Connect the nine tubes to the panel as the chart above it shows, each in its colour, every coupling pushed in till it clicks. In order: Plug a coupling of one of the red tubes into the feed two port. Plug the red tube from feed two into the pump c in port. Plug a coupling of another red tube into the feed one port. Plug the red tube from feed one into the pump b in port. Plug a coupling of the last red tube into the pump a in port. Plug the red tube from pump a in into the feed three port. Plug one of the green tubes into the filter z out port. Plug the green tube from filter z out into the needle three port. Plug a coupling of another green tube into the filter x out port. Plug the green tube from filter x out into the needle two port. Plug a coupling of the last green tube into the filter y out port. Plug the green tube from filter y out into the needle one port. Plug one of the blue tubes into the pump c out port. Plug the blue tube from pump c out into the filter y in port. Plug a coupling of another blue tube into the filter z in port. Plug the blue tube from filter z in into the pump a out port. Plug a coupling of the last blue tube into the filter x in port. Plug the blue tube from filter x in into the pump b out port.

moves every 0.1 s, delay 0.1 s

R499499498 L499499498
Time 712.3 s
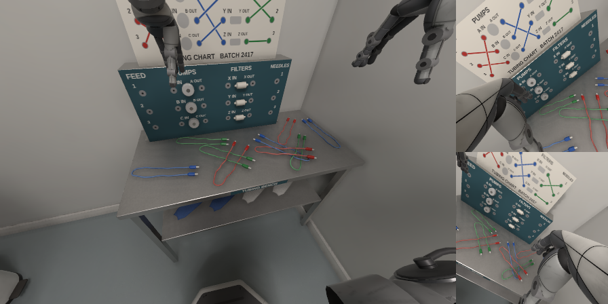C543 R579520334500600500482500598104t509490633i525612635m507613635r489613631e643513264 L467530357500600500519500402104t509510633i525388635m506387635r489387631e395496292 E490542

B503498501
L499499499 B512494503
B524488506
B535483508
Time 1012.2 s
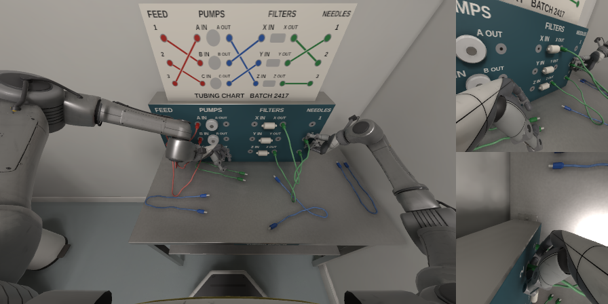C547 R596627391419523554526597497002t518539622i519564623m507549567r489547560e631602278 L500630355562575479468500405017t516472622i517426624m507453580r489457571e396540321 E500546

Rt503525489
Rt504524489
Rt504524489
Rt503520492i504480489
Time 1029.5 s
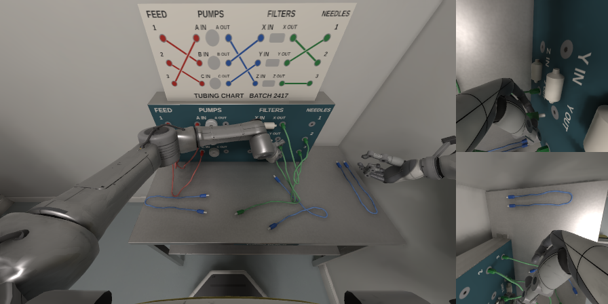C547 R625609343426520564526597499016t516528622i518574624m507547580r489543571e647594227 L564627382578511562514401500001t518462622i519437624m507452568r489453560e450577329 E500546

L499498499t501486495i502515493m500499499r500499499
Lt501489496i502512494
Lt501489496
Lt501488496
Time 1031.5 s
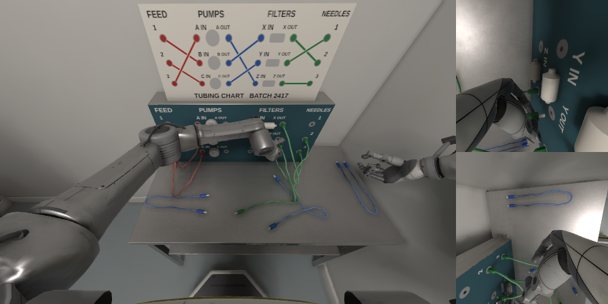C547 R625609343425520564526597499016t516528622i518574624m507547580r489543571e647594227 L564627384577514562514401505003t517463622i519437624m507451568r489454560e451577329 E500546

L499498508492500499500t500488496
L498498507496500500500t500488496
L498499505t500488496
L498499505t500488496
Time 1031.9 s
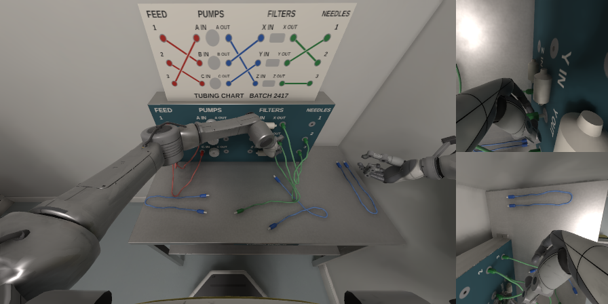C547 R625609343426520564526597499016t516528622i518574624m507547580r489543571e647594227 L564627387578519560514402513003t517463622i519437624m507451568r489454560e452576329 E500546

L498499506t500488496
L498498509t501486495i503513493
L498498511t501484494i503516492
L498498511t501482493i503518491
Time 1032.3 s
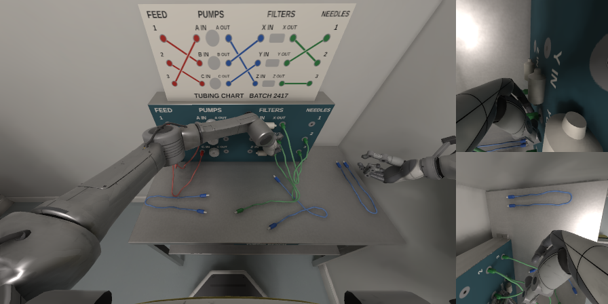C546 R625609343425520564526597499016t516528622i518574624m507547580r489543571e647594227 L564627390578519560514402513003t518463622i519437623m507451568r489454560e453577329 E500546

L498499510t501480492i504520489
Lt502478491i502523486
L497498503t503476489i499523486
L498499495t503475490i503524486
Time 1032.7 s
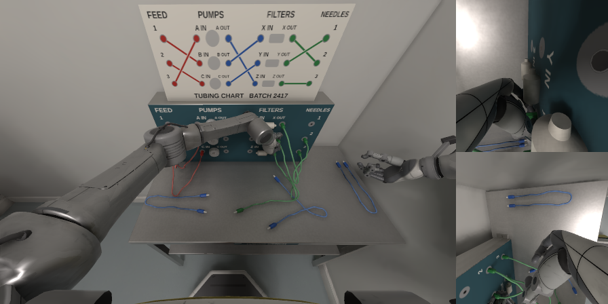C546 R624609343425520564526597499016t516528622i518574624m507547580r489543571e647594228 L564627392578519560514402513002t518462621i520437623m507451568r489453560e454577329 E500546

L498499493t503475489
Lt503475489
Lt503474488
Lt503474489
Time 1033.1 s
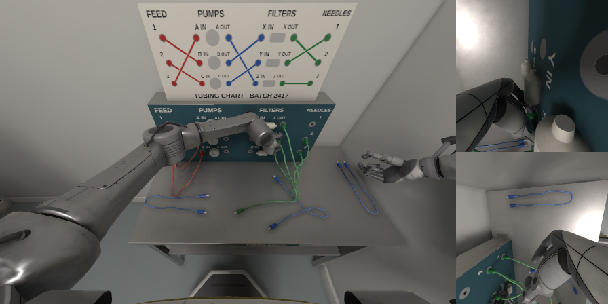C547 R625609343425520564526597499016t516528622i518574624m507547580r489543571e647594226 L564627390577519560514402513002t518463622i519438623m507451568r489453560e453576328 E500546

Lt503474489
L499499497t503475489i505524485
L499499500t503475489
L499499503t503475489
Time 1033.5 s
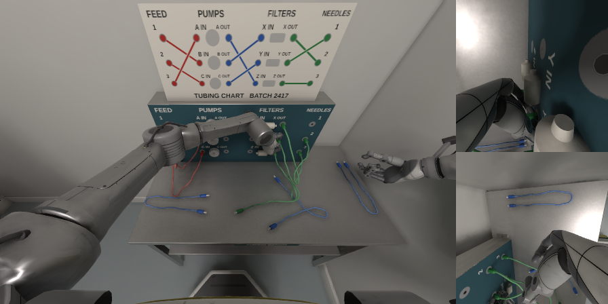C547 R625609343425520564526597499016t516528622i518574624m507547580r489543571e647594226 L564627391578519560514402513002t518463622i519438624m507451568r489453560e454576328 E500546

L500499506t503475489
L500499507t502475489
L499499507t502475490
L499499504t502475490i505524485
